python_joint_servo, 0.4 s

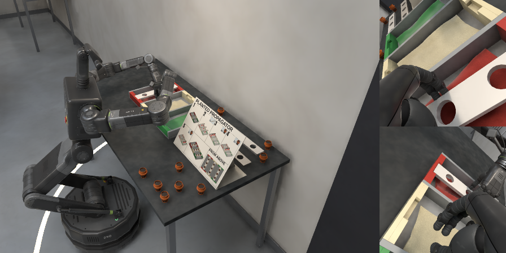R joints 107 22 -85 86 119 -68 -39, 478 34 143, 1 0 -100, -19 98 0, 16, tips 15 31 124, 24 62 125, 6 62 125, -10 40 66, -21 39 60. L joints 74 56 -51 83 104 -83 -56, 533 296 51, 1 0 -100, -20 98 -1, 48, tips 15 -14 124, 24 -76 126, 6 -76 125, -10 -43 56, -22 -41 51. Torso joints 180. Base. Camera 23 -1590 1157, 30 75 -59, 93 -37 1
right.servo_j([1.869, 0.390, -1.485, 1.509, 2.071, -1.189, -0.679])
right.gripper.move(0.016)
right.move_thumb(0.015, 0.031, 0.124)
right.move_index(0.024, 0.062, 0.125)
right.move_middle(0.006, 0.062, 0.125)
right.move_ring(-0.010, 0.040, 0.066)
right.move_little(-0.021, 0.039, 0.060)
left.servo_j([1.291, 0.973, -0.898, 1.447, 1.820, -1.453, -0.981])
left.gripper.move(0.048)
left.move_thumb(0.015, -0.014, 0.124)
left.move_index(0.024, -0.076, 0.126)
left.move_middle(0.006, -0.076, 0.125)
left.move_ring(-0.010, -0.043, 0.056)
left.move_little(-0.022, -0.041, 0.051)
torso.move(0.180)
base.move(0.000, 0.000, 0.000)

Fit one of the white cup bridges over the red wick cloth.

right.servo_j([1.870, 0.385, -1.484, 1.501, 2.072, -1.193, -0.683])
right.gripper.move(0.017)
right.move_thumb(0.015, 0.031, 0.125)
right.move_middle(0.006, 0.063, 0.125)
left.servo_j([1.273, 0.965, -0.907, 1.431, 1.812, -1.445, -0.993])
left.gripper.move(0.033)
left.move_thumb(0.019, -0.051, 0.114)
left.move_index(0.022, -0.057, 0.122)
left.move_middle(0.005, -0.058, 0.119)
left.move_little(-0.021, -0.041, 0.051)
torso.move(0.179)
